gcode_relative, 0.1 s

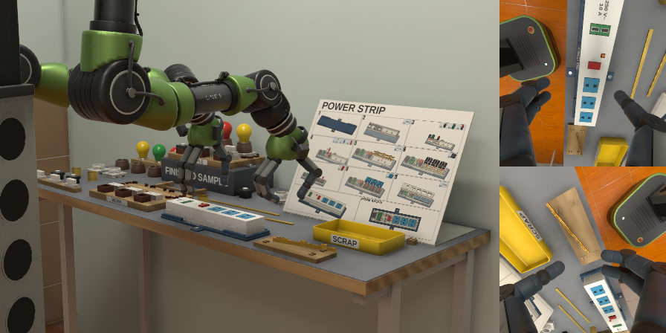R 399 -364 103, 1 0 -100, -76 65 0, 47, tips 0 -33 129, 12 31 131, -12 31 131. L 482 -138 104, 1 0 -100, 94 -34 1, 95, tips 0 56 145, 12 -55 147, -12 -55 147. Base. Camera -956 -877 444, 90 40 -18, 40 -92 0

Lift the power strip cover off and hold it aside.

T1 G91 G1 X1.6 Y0.9 Z-0.3 A0.0 B0.2 C0.0 S47.0
T2 G91 G1 X1.6 Y0.9 Z-0.7 A0.0 B0.2 C0.0 S95.3
M100 (base) 0.3 -0.1 0.0
